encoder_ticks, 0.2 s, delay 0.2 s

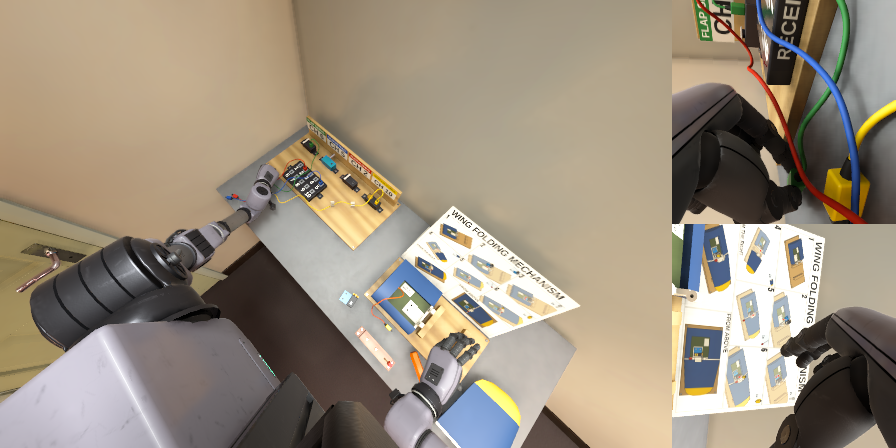R joints -40 17 137 153 31 161, 343 -266 205, 60 -62 -51, 78 60 17, 96, tips 15 -12 123, 26 105 124, 5 106 125, -16 106 122, -40 102 103. L joints -8 32 51 -69 -24 69, 366 665 16, -4 74 -67, -98 -14 -11, 0, tips 13 -35 124, 21 -58 126, 5 -44 68, -11 -40 60, -27 -38 55. Torso joints 716. Base. Head 46 69. Camera 199 40 873, 25 26 -93, 72 -70 0
1590,2245,3612,3784,2402,3877,96,15,-12,123,26,105,124,5,106,125,-16,106,122,-40,102,103,1959,2411,2628,1262,1779,2837,0,13,-35,124,21,-58,126,5,-44,68,-11,-40,60,-27,-38,55,716,0,0,2048,2570,2829

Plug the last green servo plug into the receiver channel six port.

1590,2244,3612,3784,2401,3877,96,15,-12,123,26,105,124,5,106,125,-16,106,122,-40,102,103,1927,2422,2708,1380,1749,2728,0,19,-49,120,20,-42,120,5,-44,63,-11,-41,57,-27,-39,53,716,0,0,2048,2570,2829
